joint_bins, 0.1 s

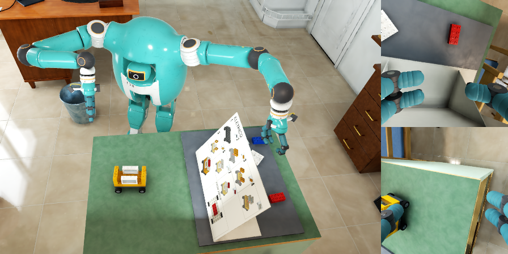R joints 81 62 -50 136 -109 92 57, 417 -125 1020, 45 13 -88, -75 -48 -45, 99, tips 0 -59 146, 12 58 147, -12 58 147. L joints 94 101 -72 67 -85 88 22, 458 653 1118, 22 16 -96, 81 52 27, 43, tips 0 30 129, 12 -29 131, -12 -29 131. Torso joints 468. Base. Camera 1182 430 1964, -65 -9 -75, -22 97 8

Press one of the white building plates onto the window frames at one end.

128 128 128 128 128 128 128 202 128 128 128 128 128 128 128 128 128 118 133 125 136 136 121 123 86 128 128 128 128 128 128 128 128 128 128 128 128 128
